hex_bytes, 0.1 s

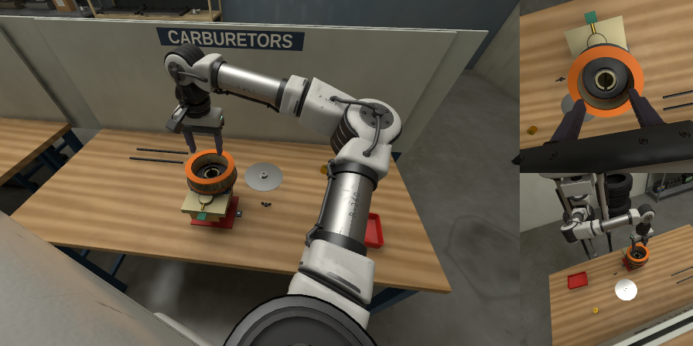R -149 389 454, -1 100 1, -99 -1 13, 65. Base. Head 26 47. Camera 639, 0 73 68, 100 0 0

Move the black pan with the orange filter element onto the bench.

80180780C800800800682800800800800800
